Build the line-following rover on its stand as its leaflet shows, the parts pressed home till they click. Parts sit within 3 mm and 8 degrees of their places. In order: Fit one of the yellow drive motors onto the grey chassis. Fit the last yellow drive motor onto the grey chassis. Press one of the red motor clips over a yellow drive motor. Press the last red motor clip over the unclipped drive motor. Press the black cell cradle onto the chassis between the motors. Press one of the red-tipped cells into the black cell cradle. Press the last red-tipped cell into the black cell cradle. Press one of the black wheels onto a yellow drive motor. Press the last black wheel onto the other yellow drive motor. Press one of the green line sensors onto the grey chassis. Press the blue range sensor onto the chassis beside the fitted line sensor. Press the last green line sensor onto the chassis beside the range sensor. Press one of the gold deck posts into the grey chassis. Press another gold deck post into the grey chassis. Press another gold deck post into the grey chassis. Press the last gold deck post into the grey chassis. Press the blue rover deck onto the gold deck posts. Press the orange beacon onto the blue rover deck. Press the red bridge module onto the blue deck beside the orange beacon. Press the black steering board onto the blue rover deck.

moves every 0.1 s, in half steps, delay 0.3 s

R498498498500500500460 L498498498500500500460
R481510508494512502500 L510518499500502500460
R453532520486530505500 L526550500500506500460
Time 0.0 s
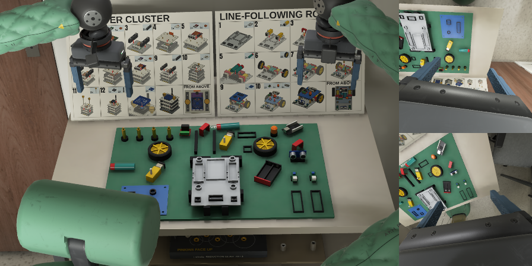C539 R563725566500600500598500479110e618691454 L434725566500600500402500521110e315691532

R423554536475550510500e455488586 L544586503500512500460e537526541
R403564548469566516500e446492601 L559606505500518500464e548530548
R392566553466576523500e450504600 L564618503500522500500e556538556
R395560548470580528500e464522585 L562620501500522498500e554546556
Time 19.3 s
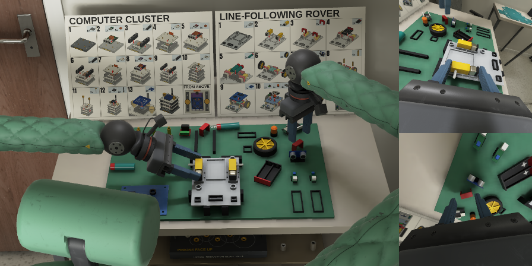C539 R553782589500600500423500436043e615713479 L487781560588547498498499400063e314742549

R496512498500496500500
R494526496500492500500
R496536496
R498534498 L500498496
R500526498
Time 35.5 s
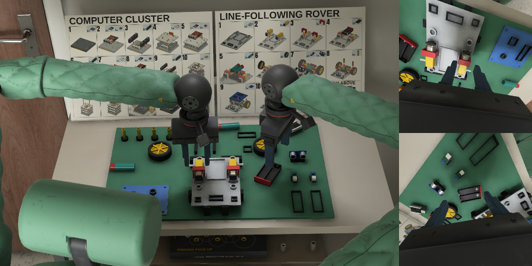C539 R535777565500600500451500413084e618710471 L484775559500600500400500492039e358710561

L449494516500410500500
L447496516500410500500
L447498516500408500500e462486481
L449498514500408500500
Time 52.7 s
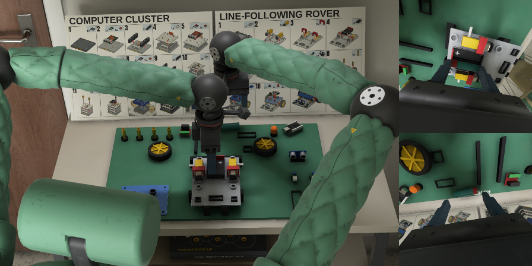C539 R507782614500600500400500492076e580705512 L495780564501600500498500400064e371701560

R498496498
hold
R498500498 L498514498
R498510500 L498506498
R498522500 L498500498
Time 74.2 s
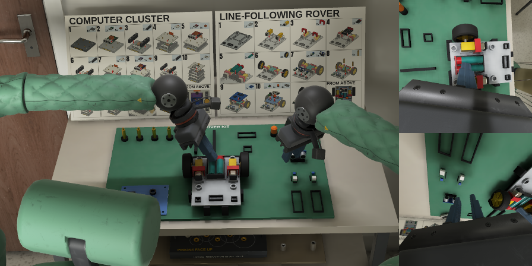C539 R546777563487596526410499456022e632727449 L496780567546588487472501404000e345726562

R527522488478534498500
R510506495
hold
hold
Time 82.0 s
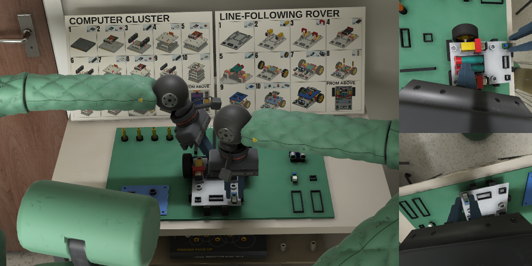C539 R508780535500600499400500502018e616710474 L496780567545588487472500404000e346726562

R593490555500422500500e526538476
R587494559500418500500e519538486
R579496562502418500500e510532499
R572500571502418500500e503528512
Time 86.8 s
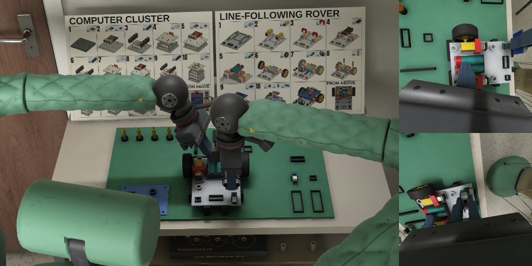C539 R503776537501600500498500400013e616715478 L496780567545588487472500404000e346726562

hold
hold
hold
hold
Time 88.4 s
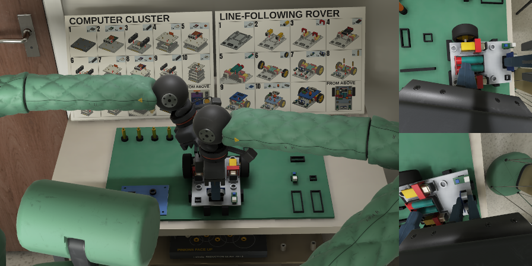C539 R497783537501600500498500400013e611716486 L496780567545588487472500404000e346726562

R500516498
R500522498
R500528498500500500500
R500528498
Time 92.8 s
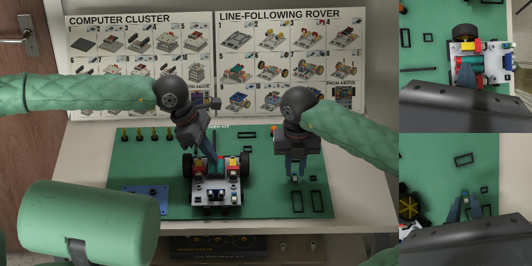C539 R547789560500600501600500498022e629735463 L496780567545588487472500404000e346726562

R498496498500500500478
hold
hold
hold
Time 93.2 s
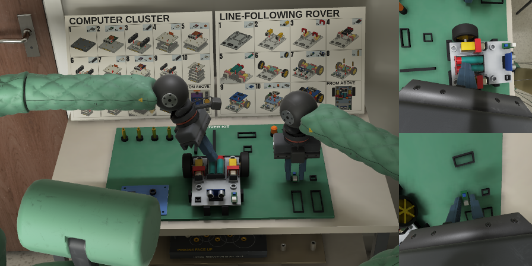C539 R547791559500600501600500498022e629736463 L496780567545588487472500404000e346726562

hold
hold
R498458498
R492420497
R461404485
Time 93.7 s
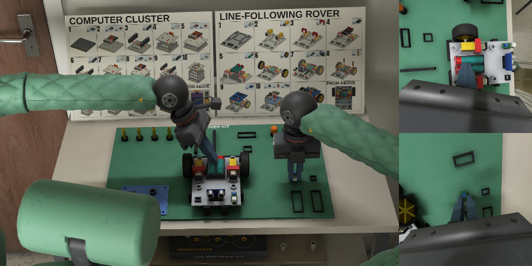C539 R547791559500600501600500498009e629736463 L496780567545588487472500404000e346726562

R424416472e477458536
R395428462e468454549
R380446457e464462557
R374462452e459466563
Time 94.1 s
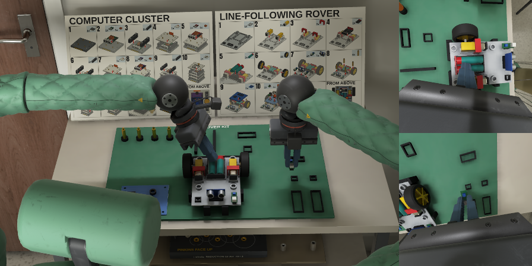C539 R544779558500600501600500498009e628732464 L496780567545588487472500404000e346726562

R374472452e453466568
R370484450e449470572
R370496452e446476576
R376520455e442484579
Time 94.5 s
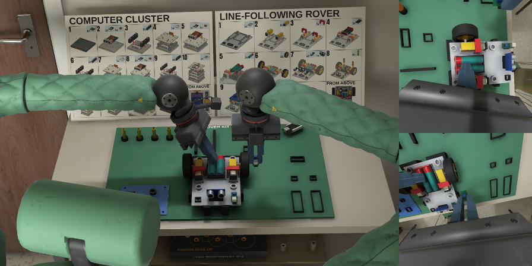C539 R518767548501600501600499498009e621722474 L496780567545588487472500404000e346726562

R391542460e442498577
R428566472e462522559
R467572487e485538535
R494548494e499532514
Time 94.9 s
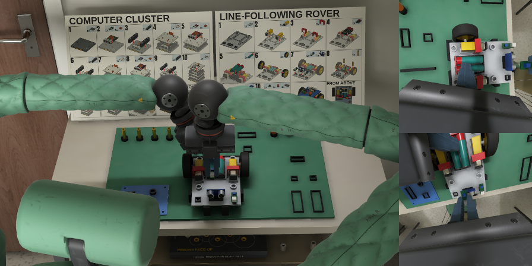C539 R492768538501600501600499498009e609716488 L496780567545588487472500404000e346726562

hold
R500500498
hold
hold
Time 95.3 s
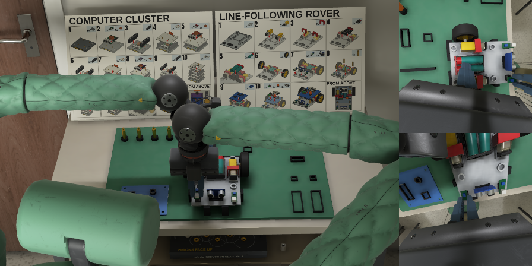C539 R486780536500600500600500498009e604719496 L496780567545588487472500404000e346726562

hold
R500498500
hold
hold
R500498498
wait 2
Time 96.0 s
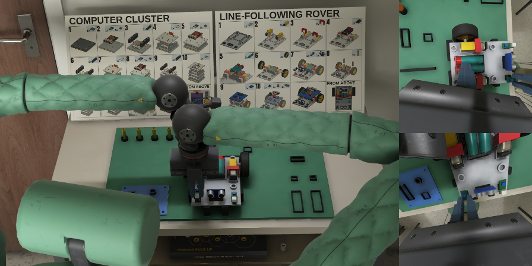C539 R485780536500600501600500498009e604720496 L496780567545588487472500404000e346726562

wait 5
R500502498500498500500
R502506498
R502510498
R500512498502500502500
R498512498
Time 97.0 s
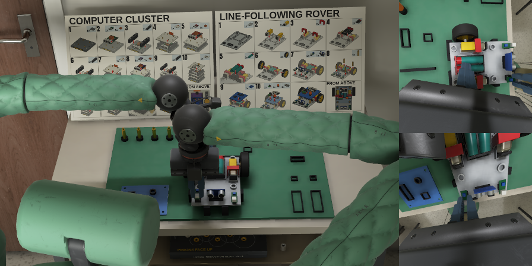C539 R486781536500600501600500498009e604720496 L496780567545588487472500404000e346726562

R500510498
hold
hold
R500510498
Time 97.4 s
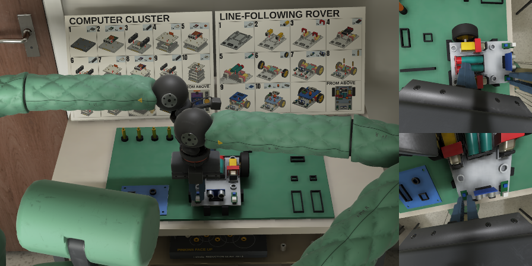C539 R486783536499600501600501498009e605722496 L496780567545588487472500404000e346726562

R500516498
R500522498
R500528498
hold
R500526500
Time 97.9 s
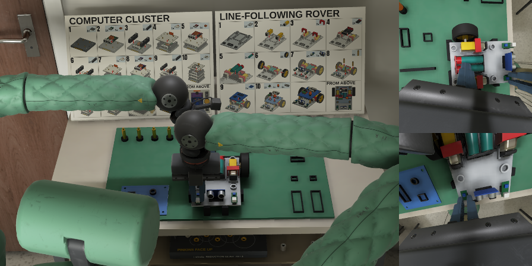C539 R486784536499600502600501498009e605722496 L496780567545588487472500404000e346726562

hold
hold
R500510500
R500496500500500500510e496498502
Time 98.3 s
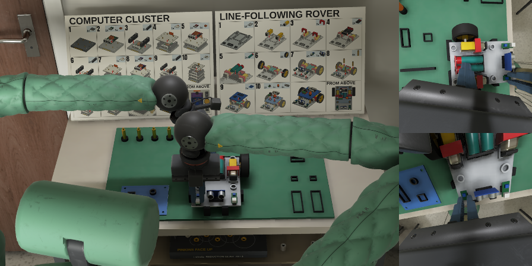C539 R486785535500600502600500498009e605723496 L496780567545588487472500404000e346726562

R500496498500500500509
R500496498
hold
R500488498 L500500496
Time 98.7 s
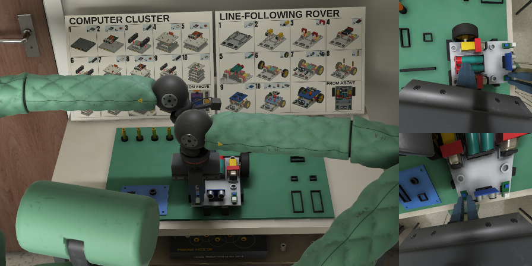C539 R486784536499600500600501498009e605722496 L496780567545588487472500404000e346726562

R500458498 L500478496
R506428504500500498512 L494454502502504502500
R538430523500506498500e516480473 L464444529505522510500
R576452548500512500500e535500455 L430456558509542517522
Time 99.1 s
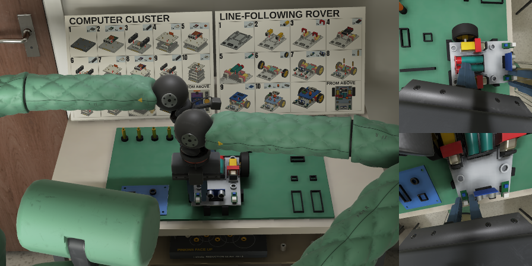C539 R486783536499600501600501498018e605722496 L496780567545588487472500404000e346726562

R604474568500516500500e546518448 L410472579514560523500
R610486574500518500500e541524455 L405486588518568527500
R610492572500520500500e533524461 L405496590522572526500
R612492572500520500500e526520468 L403502592526574524500
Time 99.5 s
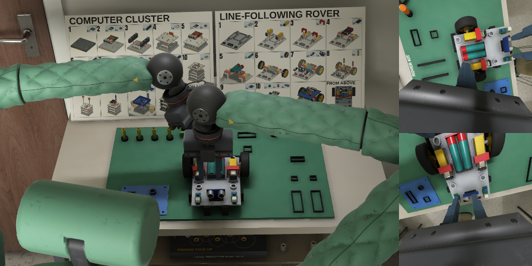C539 R497770543500600501600500493030e609717490 L487771575534592483453501412001e345723561

R610494570500520498500 L403514592530572520500
R608496570502522498500 L408526587529564516500e480510496
R610498572502522498500 L431546568523550510500
R610498574500522498500 L461552539515532507500
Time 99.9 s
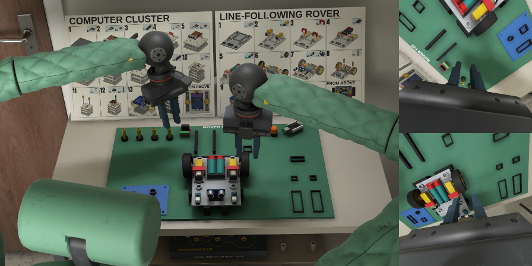C539 R520769559499600500598501479030e617721480 L467770593509599487415501447022e343722560

R610500574500522500500 L483540517508516503500
R610500574500520500500e497510510
R610498572502520498500e493506515
R608496570502518498500e488506525
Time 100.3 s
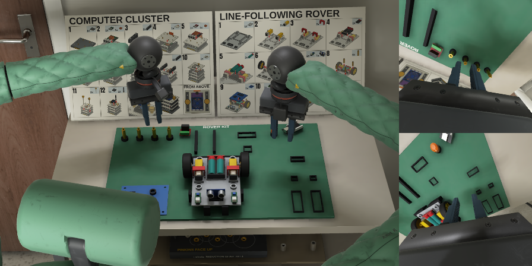C539 R543769574500600500593500464030e621724475 L455780605500600499403500476022e337725559

R591496561502514498500e488508525
R572496549500510498500
R540498529500506498500
R511498511
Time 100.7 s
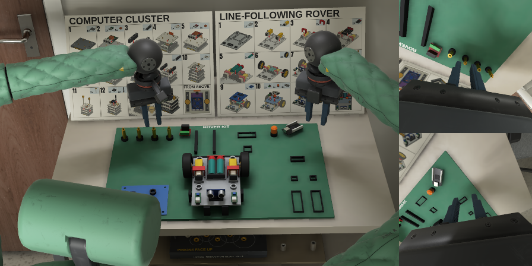C539 R566769590499600500588500452030e621726475 L455780605500600500403500476022e337726559

hold
hold
hold
hold
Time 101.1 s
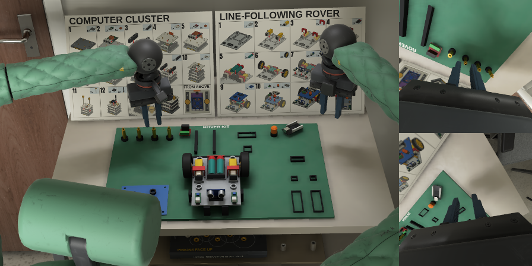C539 R573769595500600500586500449030e620726477 L455780606500600500403500476022e337726559

R496496498
R494496498
hold
hold
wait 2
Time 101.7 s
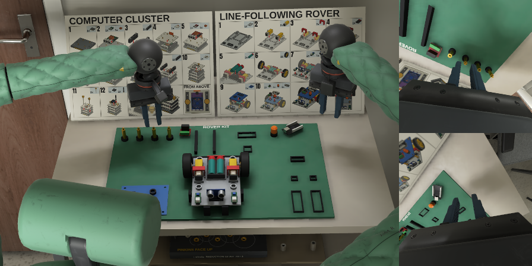C539 R573769595500600500586500449030e620726478 L455780606500600500403500476022e337726559

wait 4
L496510498
L496522498
L498530498
L500528498
L498520498
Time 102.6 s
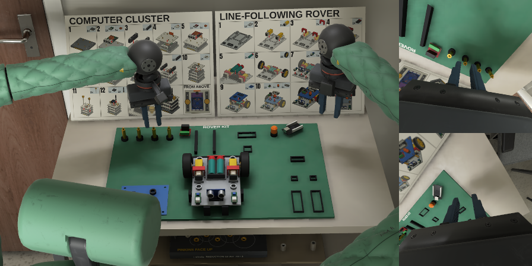C539 R573769595500600500586500449030e620726478 L455781605500600500403500476022e337726559

L498510500
L498502500
hold
L498498498502500500478
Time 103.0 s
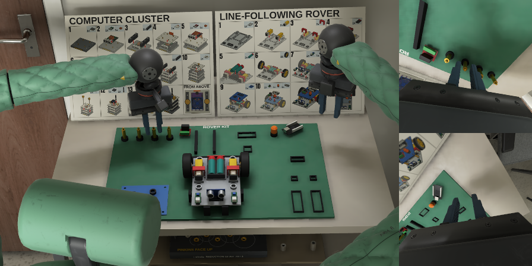C539 R573769595500600500586500449030e620726478 L455787605500600500403500476022e337729559

hold
hold
hold
hold
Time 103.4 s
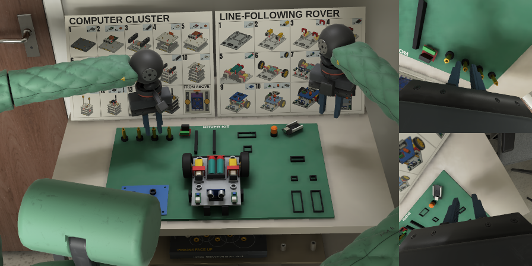C539 R573769595500600500586500449030e620726478 L455788606500600501403500476016e337729559

hold
L498470498e514488503
L503444492
L529434464500506500500
L559448433500514500500
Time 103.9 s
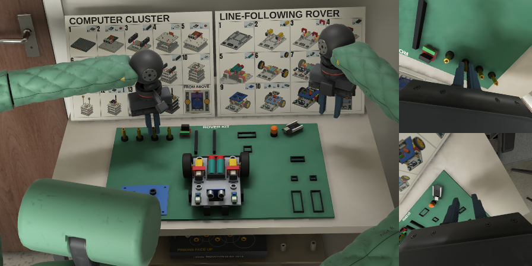C539 R573769595500600500586500449030e620726478 L455788606500600501403500476008e337729559

L580460414500520500500
L587468405500522500500e572482519
L585482405500522500500e578484518
L583490407500520500500e578490518
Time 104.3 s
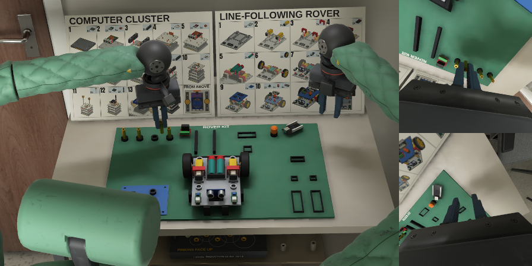C539 R573769595500600500586500449030e620726477 L464776597500600501402500483008e341723560

L568508422498516500500e568504517
L548520444498512500500
L520518472
L505504490500502498500
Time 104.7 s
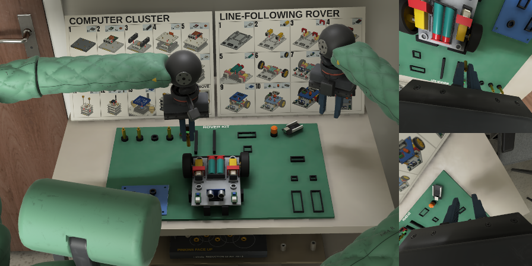C539 R573769595500600500586500449030e620726478 L482773578500600501400500498008e355718563

hold
hold
hold
hold
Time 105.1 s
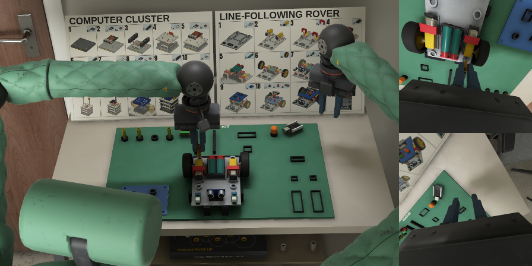C539 R573769595500600500586500449030e619726478 L487777573500600500400500502008e361719564

hold
hold
hold
L498502498
L498508500
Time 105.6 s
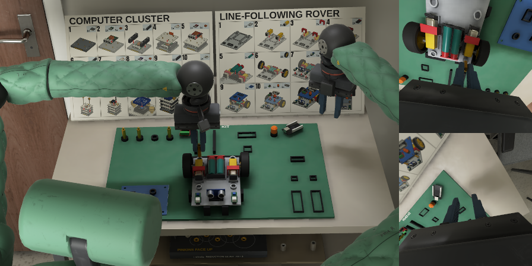C539 R573769595500600500586500449030e619726478 L487777573500600500400500502008e361719564

L498512500
L498512500
L498510498
L498508498
hold
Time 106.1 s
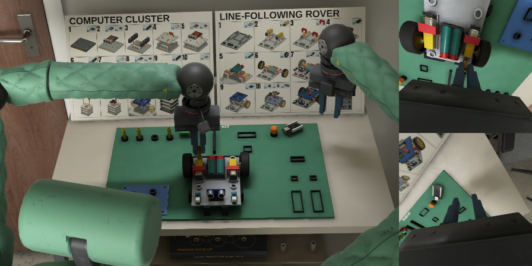C539 R573769595500600500586500449030e619726478 L487778573500600500400500502008e361720565

hold
L498506498
L498514498
L498520498
L498524498
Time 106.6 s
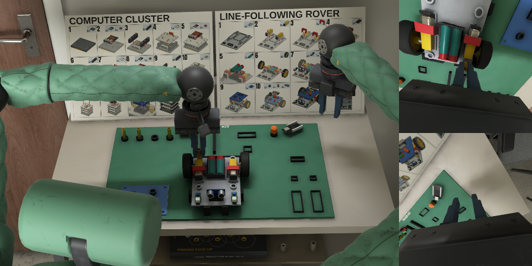C539 R573769595500600500586500449030e619726478 L487780573500600501400500502008e361721565

L498524498500500500500
hold
hold
hold
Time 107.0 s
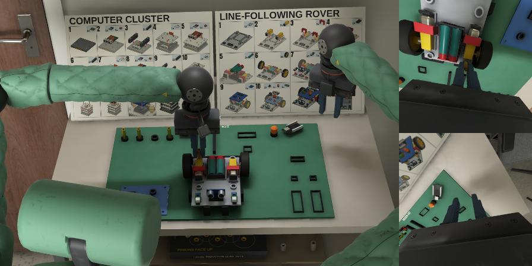C539 R573769595500600500586500449030e619726478 L487781573500600501400500502008e361722565

L498510498
L498498498500502500510
L498496498500502500505
hold
hold
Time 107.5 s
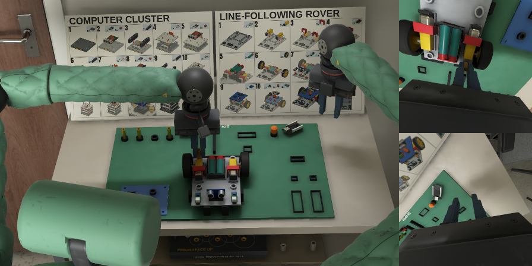C539 R573769595500600500586500449030e619726478 L487781573500600501400500502008e361722565

R492494497502502500500 L496488496
R468502506502516500500 L498456496
R441510517500532500500 L494428504500498500508e506470494
R412514525500550500500 L475440536
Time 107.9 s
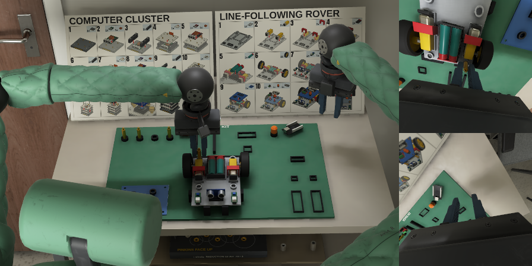C539 R573769595500600500586500449030e619726478 L487781573500600501400500502013e361722565

R390516533500566500500e449490572 L451472572
R382522535500574500500 L435500593
R388528533500572500500 L433510597
R417542522500558500500 L437520595500500500500
